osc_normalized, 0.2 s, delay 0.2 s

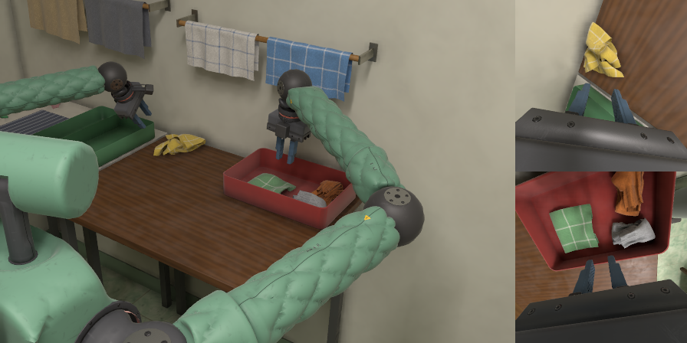R 881 19 161, 0 9 -100, 0 -100 -9, 26. L 885 548 136, 55 -1 -83, -82 -20 -54, 40. Camera -357 -710 903, 73 48 -48, 56 -83 2

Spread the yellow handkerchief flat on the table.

[0.000, 0.000, 0.000, 0.000, 0.000, 0.000, 0.53, 0.086, 0.044, -0.051, 0.062, -0.048, -0.165, 0.28]
